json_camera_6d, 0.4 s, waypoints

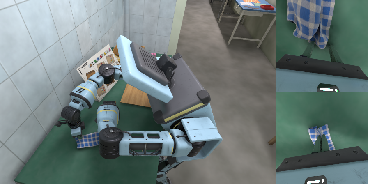R -345 265 947, -2 74 68, -31 -65 70, 2. L -172 237 1056, -4 73 68, -32 -66 68, 50. Base. Camera 912, 3 -73 -68
{"right": {"position": [-0.345, 0.265, 0.947], "rotation": [-0.951, 0.193, -0.242, -0.308, -0.649, 0.696], "gripper": 0.002}, "left": {"position": [-0.172, 0.237, 1.056], "rotation": [-0.946, 0.191, -0.260, -0.320, -0.656, 0.683], "gripper": 0.050}, "base": [0.000, 0.000, 0.000]}

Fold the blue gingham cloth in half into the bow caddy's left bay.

{"right": {"position": [-0.345, 0.265, 0.947], "rotation": [-0.951, 0.193, -0.242, -0.309, -0.650, 0.695], "gripper": 0.000}, "left": {"position": [-0.172, 0.238, 1.057], "rotation": [-0.947, 0.191, -0.260, -0.320, -0.656, 0.684], "gripper": 0.045}, "base": [0.000, 0.000, 0.000]}
